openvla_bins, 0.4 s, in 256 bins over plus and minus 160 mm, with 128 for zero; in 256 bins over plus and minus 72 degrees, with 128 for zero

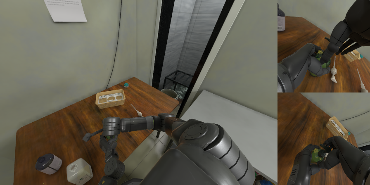R -182 240 576, -1 78 63, -51 -55 67, 63, tips 15 8 124, 21 87 125, 4 87 125, -13 87 122, -27 89 109. L -181 270 615, 14 -24 96, 99 12 -12, 44, tips 16 -15 124, 21 -72 125, 5 -76 126, -12 -78 121, -27 -88 110. Base. Head -42 38. Camera 674, 1 -78 -63

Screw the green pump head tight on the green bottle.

129 128 129 129 92 99 180 128 127 129 128 128 128 128 128 128 128 128 128 128 128 128 128 128 128 128 128 128 79 128 128 128 128 128 128 128 128 128 128 128 128 128 128 128 128 128 128 128 128
